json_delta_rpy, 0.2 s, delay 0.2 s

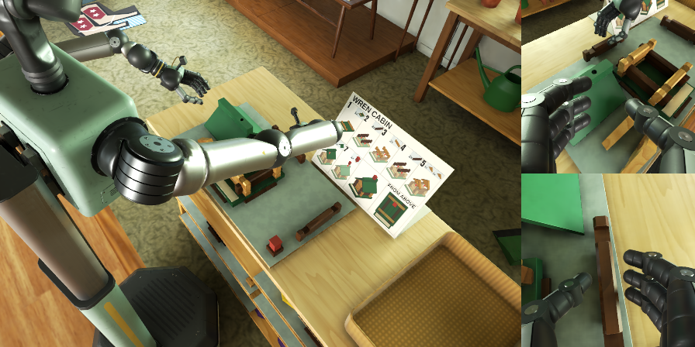R 714 -126 77, 26 61 -75, 94 -32 6, 33, tips 0 -27 145, 23 25 146, 0 24 147, -23 25 146. L 539 143 241, 42 -69 -59, -85 -52 0, 36, tips 0 28 145, 23 -26 147, 0 -26 147, -23 -26 147. Base. Camera -156 -684 1181, 48 38 -79, 64 -77 2

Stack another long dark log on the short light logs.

{"right": {"position": {"x": -0.2, "y": -1.8, "z": -6.4}, "grip": 0.11, "thumb": {"thumb_x": 0.0, "thumb_y": 0.2, "thumb_z": 0.0}, "index": {"index_x": 0.0, "index_y": 0.5, "index_z": 0.1}, "middle": {"middle_x": 0.0, "middle_y": -2.8, "middle_z": 0.1}, "ring": {"ring_x": 0.0, "ring_y": 0.4, "ring_z": 0.1}}, "left": {"position": {"x": -0.5, "y": -0.4, "z": 0.2}}}
